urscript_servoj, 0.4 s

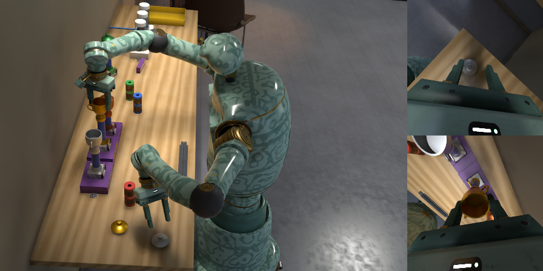R joints 125 0 -97 54 -108 120 -56, 578 4 258, -1 1 -100, 94 -35 -1, 56. L joints 142 74 -136 134 142 -138 48, 329 412 115, -25 44 -86, 87 50 1, 50. Torso joints 226. Base. Camera 289 1364 1259, -6 -77 -63, -100 0 9
servoj([2.1903, 0.0007, -1.7008, 0.9479, -1.8800, 2.0929, -0.9805]) # right
rq_move(125) # right
servoj([2.4808, 1.2843, -2.3652, 2.3355, 2.4810, -2.4114, 0.8405]) # left
rq_move(140) # left
set_torso([0.226])
set_base([0.000, 0.000, 0.0000])

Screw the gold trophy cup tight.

servoj([2.1690, 0.0051, -1.6572, 0.9548, -1.9442, 2.1250, -0.0666]) # right
rq_move(147) # right
set_base([0.000, 0.000, -0.0002])
